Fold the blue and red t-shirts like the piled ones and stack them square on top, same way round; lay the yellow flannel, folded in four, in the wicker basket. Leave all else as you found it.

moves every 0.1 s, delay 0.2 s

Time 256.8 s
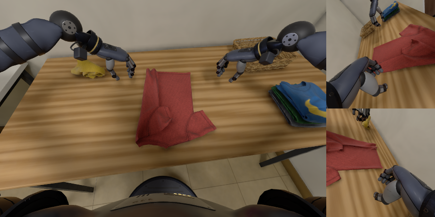C555 R569594356497600502426497567036t515522625i521572625m504572625r488573622l473575609e633549275 L461591351500600501407500463036t515478624i521428625m504428625r487427622l472425609e383547287 E500555

hold
R499500500
hold
hold
R496501504 L511500495500501500500
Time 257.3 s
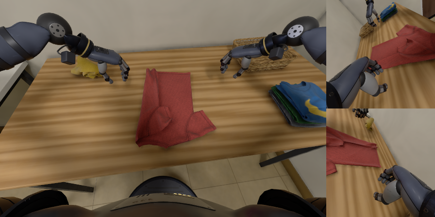C555 R573593360497600502421496562036t515522625i521572625m504572625r488573622l473575609e632550276 L458591347500600500407500463036t515478624i521428625m504428625r487427622l472425609e380548283 E500555

R492501508500498499500 L523500489
R487502512500497500500 L535501484500502500500
R484503515500497500500 L542502481500504500500
R483504516500496500500 L545502479500505500500e518495520
R484504516500496500500 L545503479500504500500e519493520
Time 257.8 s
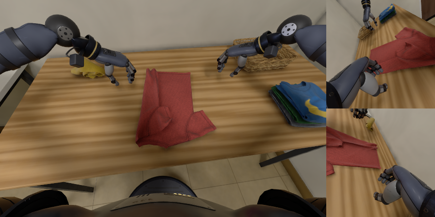C555 R570594363497600502420496560036t515522625i521572625m504572625r488573622l473575609e630550281 L466591343500600500406500465036t515478624i521428625m504428625r487427622l472425609e383547286 E500555

R484504515500496500500 L544503480500504499500e522494521
R484505514500497500500 L544504480500505499500
R484506514501497500500 L543504482500506500500
R485507514501497500500 L541506482500506500500
R485506514501496501500 L541505484500505499500
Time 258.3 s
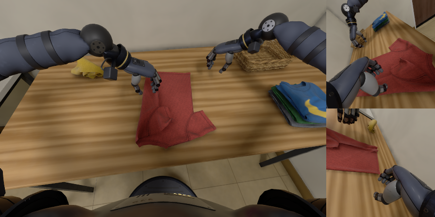C555 R561597372497600501416497554036t515522625i521572625m504572625r488573622l473575609e622551291 L490593332500600500404500473036t515478624i521428625m504428625r487427622l472425609e393545297 E500555

R485506513500496501500 L540506484500505499500
R485507512500497500500 L539506485500506500500e532498518
R486507512501497500500 L539506486500507500500e535498517
R486507512501496500500 L539506487500507500500e535500515
R486508512500496500500e483503512 L540509487500507500500
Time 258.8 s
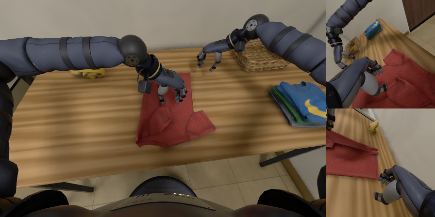C555 R553600379496600502413496549036t515522625i521572625m504572625r488573622l473575609e614554299 L512597324500600500401500483036t515478624i521428625m504428625r487427622l472425609e410545309 E500555

R486509512500496501500e482503513 L541510487500508500500
R486509512501496501500e483503511 L542512487500510500500
R486512511501496501500 L541515488501510500500
R486511511500496500500 L539515489501510500500
R487512510500497500500 L534516490500509500500
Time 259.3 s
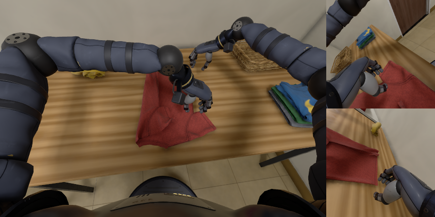C555 R545605385495600502409495542036t515522625i521572625m504572625r488573622l473575609e604556306 L534601317499600500400499499036t515478624i521428625m504428625r487427622l472425609e432546316 E500555

R489513508501498500500 L529517491500508500500
R493514506 L521518494
R495513504500499501500 L514518496500502500500
R497515502 L509518497
R497517501 L506518498
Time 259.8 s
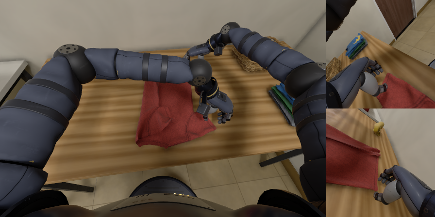C555 R539612390495600502407494537036t515522625i521572625m504572625r488573622l473575609e595560310 L552610312498600500401498513036t515478624i521428625m504427625r487427622l472425609e450554318 E500555

R499515501 L503514499
R500510500 L501510500
R500504500 L500505500
hold
hold
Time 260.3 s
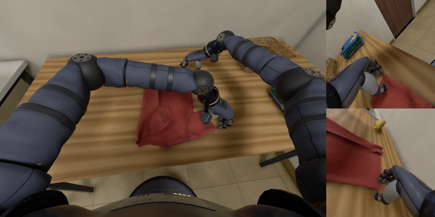C555 R538619391494600502407493537036t515522625i521572625m504572625r488573622l473575609e592565311 L555619311498600500401498514036t515478624i521428625m504427625r487427622l472425609e453559317 E500555

L500501500
R500502500 L500503500
R500505500 L500505499
hold
R499502500
hold
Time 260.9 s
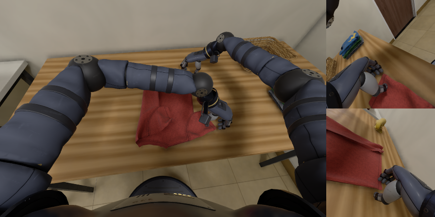C555 R538620391494600502407493537036t515521624i521572625m504572625r488573622l473575609e592565311 L555620311498600500401498514036t515478624i521428625m504427625r487427622l472425609e453560317 E500555

L500501501
hold
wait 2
L499501500
R498502501 L497501500
R496502501t501504500i500498500m500499500r500494500l500494500 L496501501t500497500i500501500m500501500r500505500l500505500
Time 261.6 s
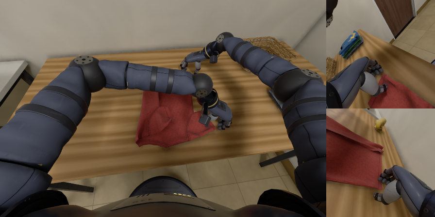C555 R538620391494600502407494537036t515521624i521572625m504572625r488573622l473575609e592565311 L555621312498600500401498514036t515478624i521428625m504428625r487427622l472425609e454560317 E500555

R496502501500500499500t501513498i500494499m500497499 L496502501t501487498i500506499m500504499
R497502501t502523494i500489497m500494498 L497502501t502478494i500511498m500506498r500505500
R497502501500500499500t503534487i500483495m500490497r500497500l500497500 L497502501t503467487i500518495m500510497r500503500l500503500
R497501501t503528488i499484495m500490498r500497500l500497500 L498501501500500501500t504468485i499519494m500511497r500504500l500504500
R497500501500500499500t503522489i499486495m500491498r500496500l500496500 L498500500t503479490m500510498r500504500l500505500
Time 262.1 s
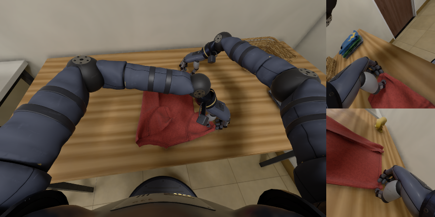C555 R537621392495600502407495537014t516537621i521563623m504568624r488567622l473569609e591565312 L553621312498600500401498514014t516462621i521436624m504432624r487433622l472430609e452560317 E500555

R497500501i499485495m500493499r500496500l500496500 L498500500i499514495r500504500l500505500
R498501501499500499500t502513494r500495500l500496500 L497501500t502486493i500515495m500504499r500505500l500505500
R498502501499500499500t502514493i500482494m501496499r500495500l500496500 L497501500t503485492i500518494m500505499r500505500l500504500
R497503501t502512494m501496499r500495500l500496500 L497502500t502486493i500517494l500504500
Rt502516492i499480493m500495499l500496500 L497502500t503483491i499519493m500505499r500503500
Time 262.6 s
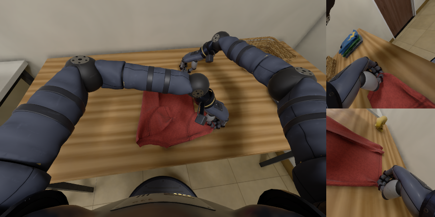C555 R535621392497600501407497537000t517552616i520561624m504557622r488561622l472563609e588565313 L552621312497600500401497514000t517449617i521438624m504443622r487439622l472438609e451560317 E500555

Rt502515492r500497500l500497500 Lt503482490i499520493m501505499r500502500l501502500
R499504501t502518490i499479492m500495499l500497500 L498502501500500501500t503481489i499521492m501506498r500502500l501502500
R500504501t503519489i500478491m501494498r500497500l500497500 Lt503480489i500522492r500502500l500502500
Rt503520488i499478490 L499503501t503480488i499523491m500506498r500502500l500502500
Rt503517490i495484493m500495498r500497500l500497500 Lt503479488
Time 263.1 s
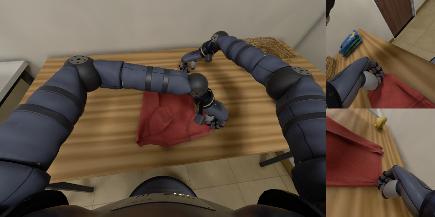C555 R534621393497600501407496537000t518553617i523558625m504553622r488556622l472557609e587565313 L551621312497600500401497514000t517449618i521439625m505445623r487443622l473442609e450560318 E500555

R500501500t503512493i496490496 Lt502479487m500507497r500502500l500502500
Ri499489495 L500503502i501524490
R500501501t502483511i500505504m501501504r500494499l501494500 L500500501500500500500t504478487
Rt502483510m501500503 Ll500501500
Rt503485509i502503503m501498502 Lr500501500
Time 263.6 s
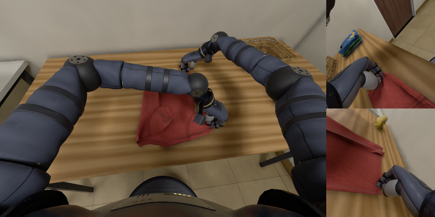C555 R534621393497600501407497537000t512560614i519549622m503552622r488552622l472554609e587565313 L551621312497600500401497514000t517449618i519439625m504447623r487446622l472444609e450560318 E500555

Rt502487507i500498501m501495500 Li498525490m500505498
Ri500497500m501495500 Ll500501500
Rt501489506i499496499 Lt500478486r500501500
Rt502493503i499494498m501496498 Li490518492m501504499r500502500l500502500
Rt503506495i497486494m501492495 Lt503483489i491515493
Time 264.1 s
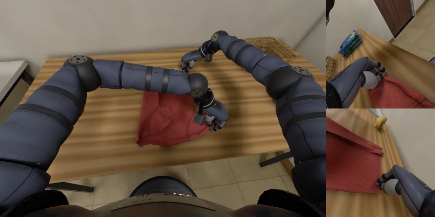C555 R534620393497600501407497537000t514557620i522552626m503550627r488547621l473549609e587565313 L551621312497600500401497514000t517443616i529447624m504450621r487447622l472445609e450560318 E500555

Rt505522486i496476489m502487493
Rt506526484i496474487m502486492 Lr500501500l500501500
Lt503483489i491517493
Rt507525484 Li491517492m500506497
Lr500501500
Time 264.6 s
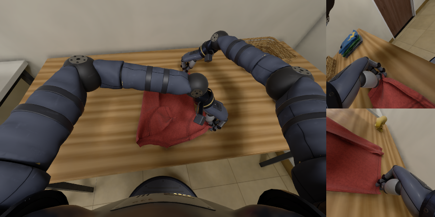C555 R534621393497600501407496537000t513559619i522550625m503548626r488547621l473549609e587565313 L551621312497600500401497514000t517442616i528447624m504449623r487449622l472447609e450560318 E500555

R501504499 Li493520490m501507497
Ll500501500
hold
hold
Lt505483488
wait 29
R501501499i496477488
R501498499t505515491i497482492m501491495r500502501l499502500
R501495500t502493502i498498498m500504500r500509501l499508500
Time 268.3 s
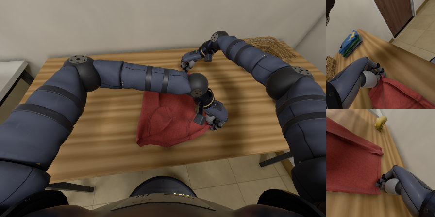C555 R534621393497600501407496537000t514559619i522550625m504548626r488547621l473549609e587565313 L551621312497600500401497514000t514441616i525445625m503449623r487450622l472449609e450560318 E500555

R500493500t502483505i499501500r500506500l498507501
R500494499500499500500t503477505i500509500m500512500r500512500l500513500
R501497497t502483505i500504500m501504500r500501500l501502500
R502499495500498501500t501475506i500509499m500511501r500508500l501506499
R502499494500497501500t501479507i499506500m501507501r500501500l501500500
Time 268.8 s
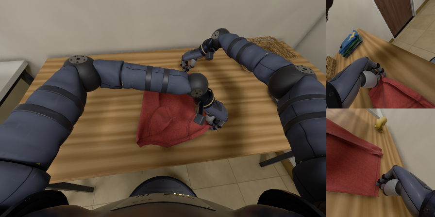C555 R535618392497600501407497536000t514557618i522552626m503551624r488557622l472559610e588564313 L551621312497600500401497514000t514441616i525445625m503449623r487450622l472449609e450560317 E500555

R503499493500497501500t500470507i501514502m500511501r500509500l500509500
R502499493501496501500t500476507i501509503m500509503r500501500l500502500
R503500493501496501500t499467507i502517504m499514503r500509500l500508500
R503500494500497500500t499478506i501507503m500509503r500501500l500501500
R502500496500498500500t500486501i499510500m500511500r500508500l500509500
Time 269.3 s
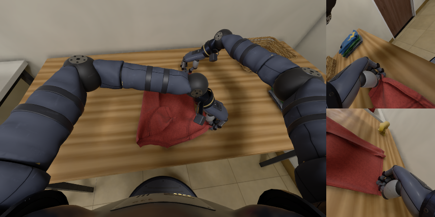C555 R536618389495600501405495530003t514541621i523560626m503558624r488563622l472565609e591564312 L551621312497600500401497514000t514441616i525445625m503449623r487450622l472449609e450560317 E500555

R501500497t501492500i498507499m501509500r500506500l500507500
R500503498
R500505499t500497500
R500505500t500499501
R500503500t501500501i499499499
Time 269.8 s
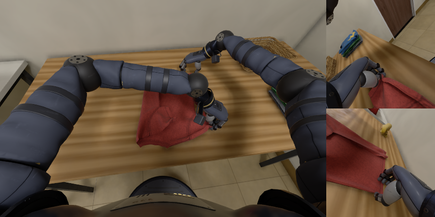C555 R537619387495600501404495528036t514521623i522573626m504572625r488572622l472574610e594565311 L551621312497600500401497514000t514441616i525445625m503449623r487450622l472449609e450560317 E500555

R500502500
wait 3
R500500500
R500501500
R500502500
R500503500
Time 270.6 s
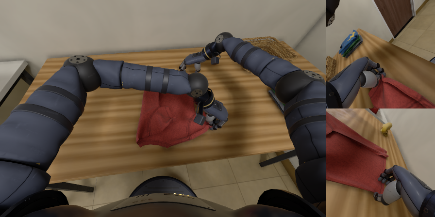C555 R537620387495600501404495528036t515521624i521572625m504573625r487573622l472574610e593566310 L551621312497600500401497514000t514441616i525445625m503449623r487450622l472449609e450560317 E500555

R500503500
hold
R500504500t500501501
hold
hold
R500504500
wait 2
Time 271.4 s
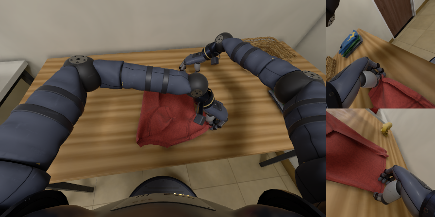C555 R537620387496600502404495528036t515521625i521572625m504573625r487573622l472574610e593566311 L551621312497600500401497514000t514441616i525445625m503449623r487450622l472449609e450560318 E500555

R499504500
R497504500
R496503501t500506499i500498500m500499500r500494500l500494500
R496503501t501515497i500494499m500496499
R496503501499499500500t502527492i500488497m500493498
R496502501t504536486i500482495m500490497r500498500l500498500
R497501501500500499500t504531485i499482494m500490497r500498500l500498500
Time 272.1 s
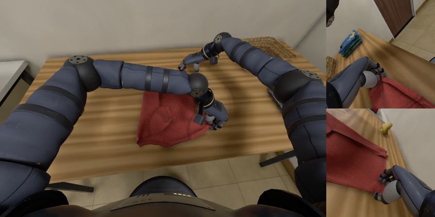C555 R536621387496600501404495528030t515525624i521570625m504571625r487568622l472570610e592566311 L551621312497600500401497514000t514441616i525445625m503449623r487450622l472449609e450560318 E500555

R498501501t502518491m500492498r500496500l500496500
R498501500500500499500t502516492i499485495m500493499r500495500l500495500
R497502501t502514493r500495500l500495500
R497502501t503517491i500483494m501494498r500496500
R497502501t503516492i500483494m501494498r500496500l501497500
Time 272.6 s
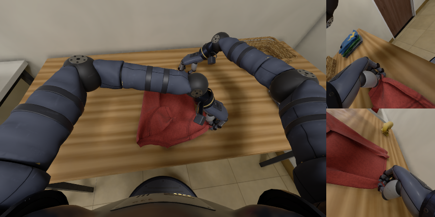C555 R534621388497600501404497528000t516550617i520561623m504560622r488563622l472565610e590566312 L551621312497600500401497514000t514441616i525445625m503449623r487450622l472449609e450560317 E500555

R498503501t503519490i500482493m500493498
R498503500t503520489i500481493m500493498l500498500
Ri499480492m500492497r500499500l500498500
Rt503521488r500498500l500498500
Ri498479492m500493497l500498500
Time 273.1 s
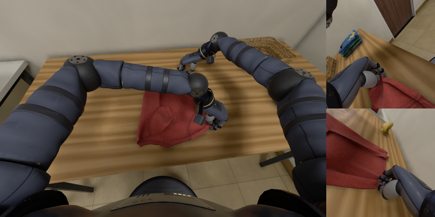C555 R533621388497600501404497528000t517550618i521561624m504558623r488558622l473560610e589566313 L551621312497600500401497514000t514441616i525445625m503449623r487450622l472449609e450560318 E500555

hold
Rt503522487m501492497
Ri501478491r500499500l500499500
Rm501492497
Ri499477491r500499500l500499500
Rt502522486m501492496r500498500l500498500
